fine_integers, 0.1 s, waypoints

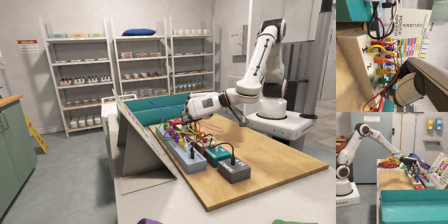R 676 -79 102, -13 -82 -56, 97 -22 11, 0, tips 23 51 176, 23 82 177, 10 64 90, -15 61 80, -31 59 72. Base. Camera 1194 536 388, -53 -80 -29, -82 57 -6
67630,-7920,10169,18512,13878,-8774,30,2272,5132,17579,2258,8202,17720,972,6382,8955,-1471,6082,7961,-3135,5906,7217,0,0,0

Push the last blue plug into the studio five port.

67552,-8021,9954,18519,13900,-8768,0,2281,6693,17083,2468,6665,17192,957,6344,8973,-1445,5960,7988,-3069,5901,7203,-11,-5,0
